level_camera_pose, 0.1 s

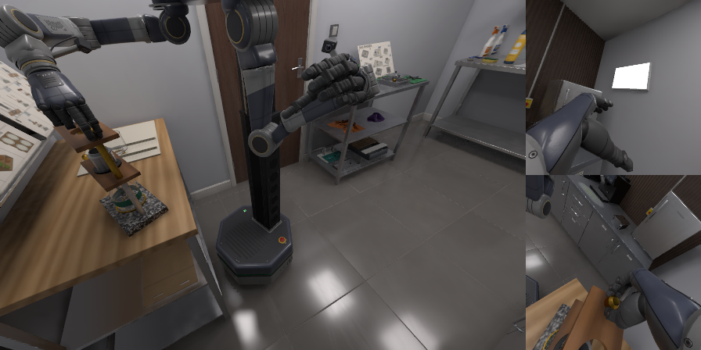R -432 205 455, 0 100 0, 72 0 -69, 18, tips 14 31 124, 24 62 126, 6 64 125, -10 41 58, -22 41 53. L 49 105 317, -85 26 -45, -18 67 72, 96, tips 15 12 123, 21 -106 124, 4 -106 125, -13 -107 122, -28 -104 102. Base. Camera 1385, -3 62 78, 100 5 0
R392551364500600500572500431018t500500500i500500500m500500500r500500500l500500500 L512526329415526455482567572096t500500500i500500500m500500500r500500500l500500500 B500500500

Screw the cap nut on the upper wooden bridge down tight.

R392551364500600500543500410003t502516495i498490497m500491497r500501499l500501498
